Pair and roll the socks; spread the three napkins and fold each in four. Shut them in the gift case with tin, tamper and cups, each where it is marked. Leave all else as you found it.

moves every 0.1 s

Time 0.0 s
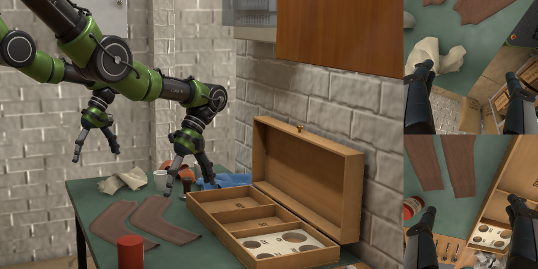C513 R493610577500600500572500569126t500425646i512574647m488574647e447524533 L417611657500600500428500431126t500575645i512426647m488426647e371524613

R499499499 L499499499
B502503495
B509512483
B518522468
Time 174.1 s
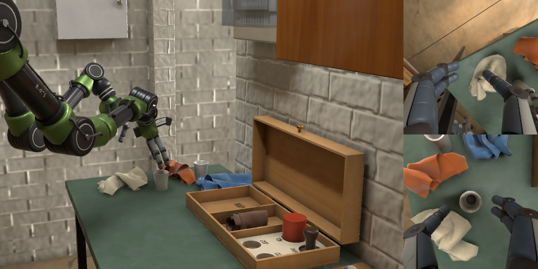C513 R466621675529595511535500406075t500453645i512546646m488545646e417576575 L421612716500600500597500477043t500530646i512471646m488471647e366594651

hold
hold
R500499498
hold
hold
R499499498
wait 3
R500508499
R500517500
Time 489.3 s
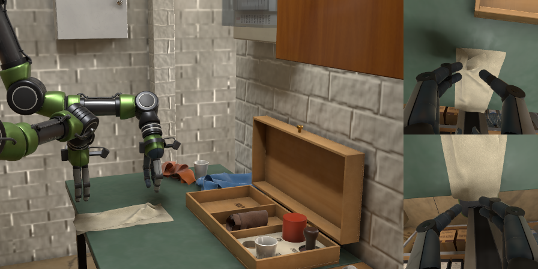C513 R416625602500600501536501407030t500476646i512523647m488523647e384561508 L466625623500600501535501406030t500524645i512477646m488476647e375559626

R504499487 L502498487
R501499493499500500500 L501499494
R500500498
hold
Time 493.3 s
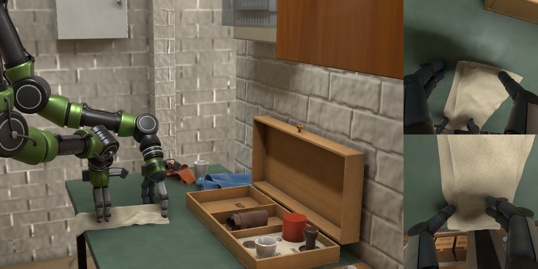C513 R428642609501600498536498407056t500462645i512536646m488536646e391562523 L467643624500600502546502411099t500559645i512443646m488443646e378558627

Rt500495501 L501500496t500495501
L501500497t500496501
Rt500497500 L501501497i500500501
L501501497
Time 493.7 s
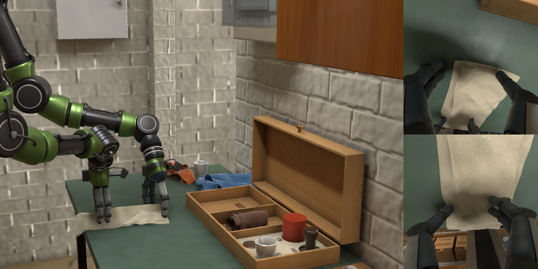C513 R428642609501600498536498407064t500459645i512540647m488540646e391562522 L468642623500600501546501411095t500555646i512443646m488443646e379558626

L501501496
L501501496t500501500
L501501496t500502500
L500501496
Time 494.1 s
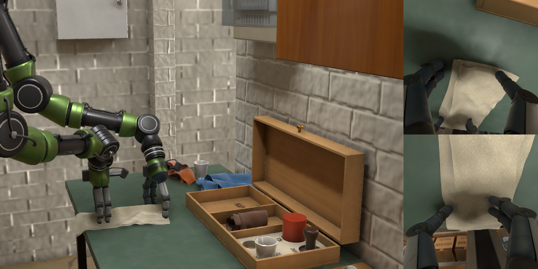C513 R428642609501600498536498407064t500458645i512540647m488540646e391562522 L469642622500600501546501411095t500555646i512443647m488443646e380558626

L500501496t500503500
L500501496t500503500
L501501496t500503500
Rt500500501 L501501496
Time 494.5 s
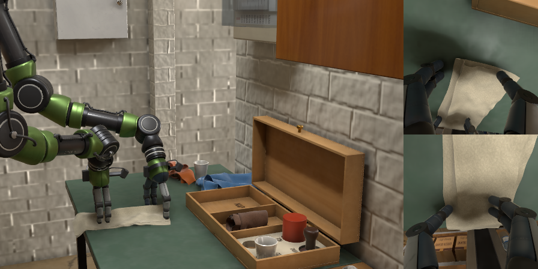C513 R428642609501600498536498407064t500458645i512540647m488540646e391562522 L469642621500600501546501411098t500558646i512443647m488443646e380557626

L501501496t500502500
L500501496
L500501497
Lt500501499
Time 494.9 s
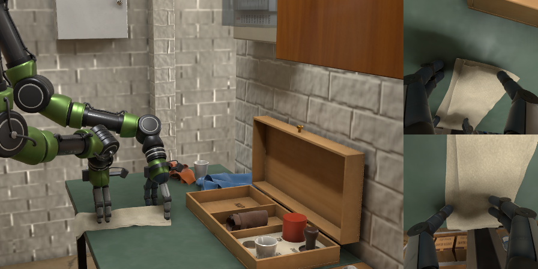C513 R428642609501600498536498407064t500459646i512540647m488540646e391562522 L470642620500600501546501411098t500558646i512443647m488443646e381557626

hold
L499501499
Rt500500499
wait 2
L499498499t500491500i500507499m500508500
L499495499t500487500i500511499m500513500
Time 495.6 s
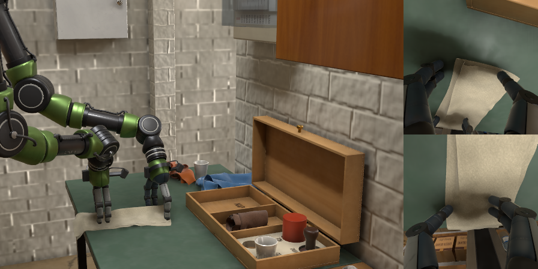C513 R428642609501600498536498407064t500459645i512540647m488540646e391562522 L470642619500600501546501411096t500557645i512444647m488444646e381557626

L499491499t500487501i500511500m500513501
L500489498t500496500i500503500m500503500
L500489496500501500500t500488500i500510501m500509500
L501490493499502500500t500497500i500502500m500502500
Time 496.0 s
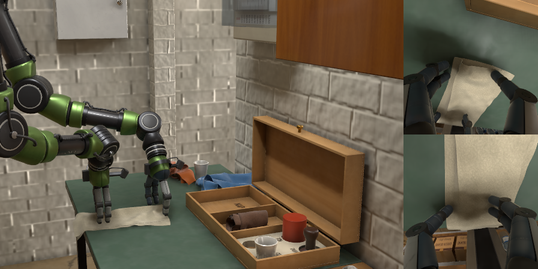C513 R428642609501600498536498407064t500458645i512540647m488540646e391562522 L470639619500600502546502411074t500545645i512454647m488455647e380558625

Rt500501501 L501492490499503500500t500489499i500509500m500509500
L501494488498504499500t500503500i500500499m500499500
L501500491i500499500
L500505495
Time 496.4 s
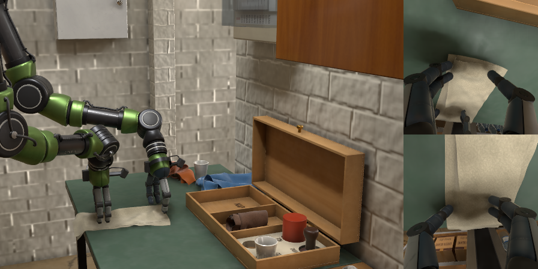C513 R428642609501600498536498407064t500459646i512540647m488540646e391562522 L470638615500600500543500410066t500541645i512458646m488459647e380557625

L500510498
L500511499
L499511499
L499508500500501500500
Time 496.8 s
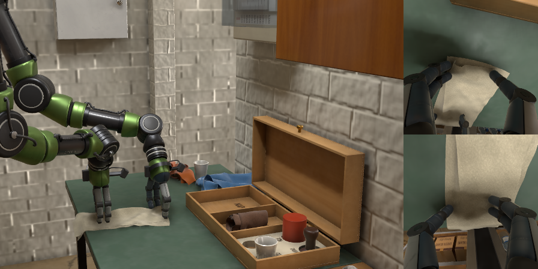C513 R428642609501600498536498407064t500459646i512540647m488540646e391562522 L470641615500600500542500409069t500544645i512457647m488457647e381557625

L499505500
Rt500501499
hold
hold
L500501498t500508500i500492500m500492500
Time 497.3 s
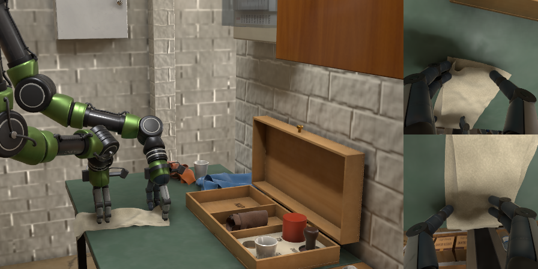C513 R428642609501600498536498407063t500459645i512540647m488540646e391562522 L470642615500600500542500409070t500544645i512457647m488457646e382557625

L501501495t500515500i500484500m500484500
L502501494t500517499i500483499m500482499
Rt500500501 L501501494t500510500i500486499m500484499
L501501495t500502500i500492499m500490499
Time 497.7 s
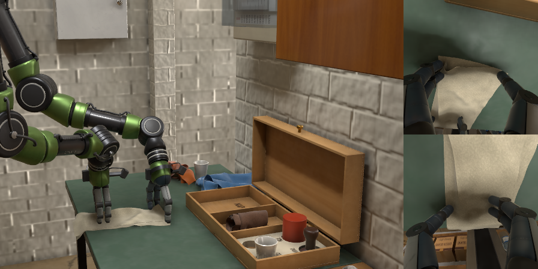C513 R428642609501600498536498407063t500459645i512540647m488540646e391562522 L471643613500600500542500409102t500559645i512441646m488441646e383556624

Rt500499501 L500500496t500498501i500497500m500498500
L500499496t500492501i500507501m500508501
L500499497t500486501i500514502m500516502
Rt500499500 Lt500479500i500520502m500521502
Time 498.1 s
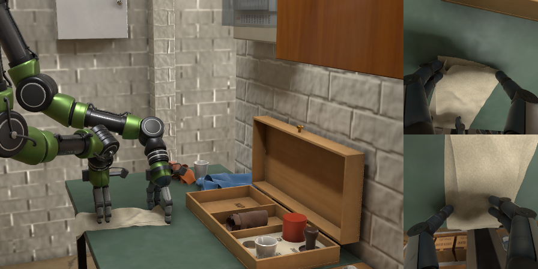C513 R428642609501600498536498407063t500459646i512540647m488540646e391562522 L472642612500600500542500409093t500553646i512443647m488443646e383556624

Li500516501m500517501
Lt500491499i500511500m500512500
Lt500495499i500510499m500511499
Lt500497499i500508499m500509499
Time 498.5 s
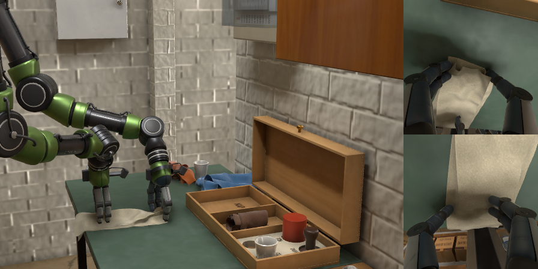C513 R428642609501600498536498407063t500459646i512540647m488540646e391562522 L472642612500600500542500409063t500537646i512458647m488457647e384556624

Lm500508499
Lt500498500i500505500m500506500
Li500503500
hold
